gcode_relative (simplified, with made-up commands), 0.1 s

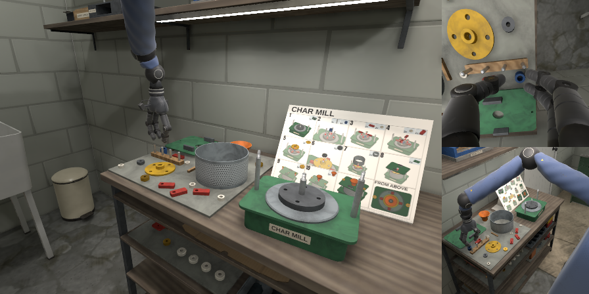R 814 188 101, 0 0 -100, -7 100 0, 38, tips 0 -31 177, 15 29 178, -15 29 178. Base. Camera 351 -758 433, 61 71 -35, 76 -65 1

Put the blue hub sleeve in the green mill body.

G91 G1 X3.9 Y2.2 Z-5.7 A0.2 B-0.2 C-0.2 S37.9
